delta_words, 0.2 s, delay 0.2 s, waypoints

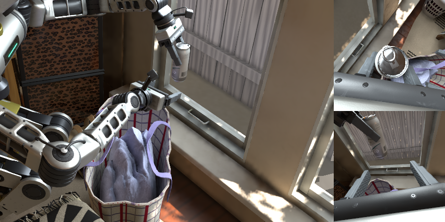R 56 803 1131, 54 28 79, 83 0 -56, 90. L 109 763 1264, 47 86 -22, -40 -1 -91, 53. Camera 1418, 5 62 78, 100 -8 0

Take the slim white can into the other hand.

R right 12 up 12 away 9 tipaway 10 ccw 8 tipright 6 L left 4 up 20 near 54 tipaway 0 close 9
